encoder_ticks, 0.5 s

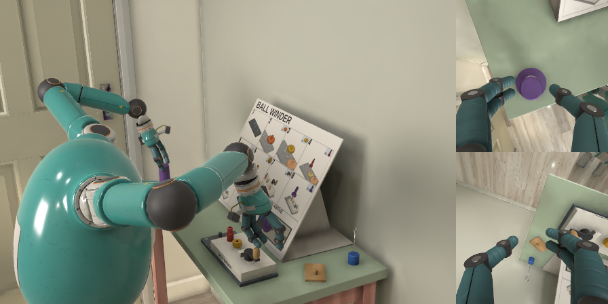R joints 106 99 -83 131 -87 79 117, 390 -323 1068, 30 -7 -95, -44 87 -21, 44, tips 0 -31 146, 12 30 147, -12 30 147. L joints 84 138 -92 130 -73 51 -100, 273 486 1001, 34 -9 -94, -26 -97 0, 55, tips 0 37 145, 12 -35 147, -12 -36 147. Torso joints 480. Base. Camera -34 -1433 1722, 27 90 -33, 96 -29 -3
3250,3172,1103,3541,1062,2951,3385,44,0,-31,146,12,30,147,-12,30,147,3006,3619,1000,3528,1219,2631,913,55,0,37,145,12,-35,147,-12,-36,147,480,0,0,2048

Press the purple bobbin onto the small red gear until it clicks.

3249,3171,1102,3540,1061,2950,3384,44,0,-31,146,12,30,147,-12,30,147,2974,3569,902,3531,1129,2514,948,46,0,32,145,12,-30,147,-12,-31,147,480,0,0,2048
